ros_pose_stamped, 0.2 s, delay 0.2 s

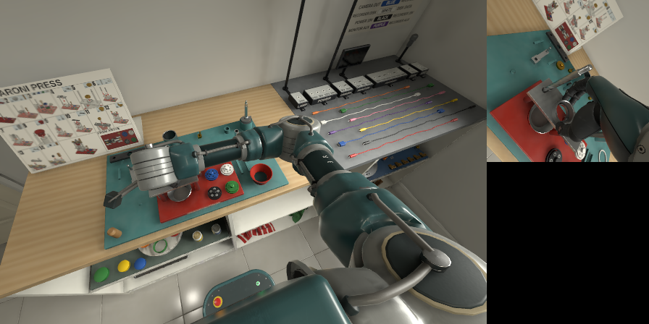R 461 77 144, 4 -15 -99, 95 32 -1, 40, tips 15 19 124, 24 74 125, 7 74 125, -10 43 56, -22 42 51. Base. Camera 121 -27 639, 53 -20 -83, -36 -93 0
pose: {position: {x: 0.4610, y: 0.0770, z: 0.1439}, orientation: {x: 0.582, y: 0.809, z: -0.050, w: 0.061}}
gripper: {position: 0.0400}
thumb: {thumb_x: 0.0151, thumb_y: 0.0191, thumb_z: 0.1243}
index: {index_x: 0.0241, index_y: 0.0739, index_z: 0.1254}
middle: {middle_x: 0.0065, middle_y: 0.0743, middle_z: 0.1247}
ring: {ring_x: -0.0100, ring_y: 0.0432, ring_z: 0.0557}
little: {little_x: -0.0219, little_y: 0.0418, little_z: 0.0505}
base: {forward: 0.0000, left: 0.0000, turn_left: 0.000}

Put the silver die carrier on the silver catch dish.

pose: {position: {x: 0.4606, y: 0.0768, z: 0.1197}, orientation: {x: 0.583, y: 0.809, z: -0.049, w: 0.060}}
gripper: {position: 0.0251}
thumb: {thumb_x: 0.0175, thumb_y: 0.0399, thumb_z: 0.1193}
index: {index_x: 0.0228, index_y: 0.0644, index_z: 0.1234}
middle: {middle_x: 0.0062, middle_y: 0.0632, middle_z: 0.1213}
ring: {ring_x: -0.0101, ring_y: 0.0429, ring_z: 0.0557}
little: {little_x: -0.0213, little_y: 0.0412, little_z: 0.0510}
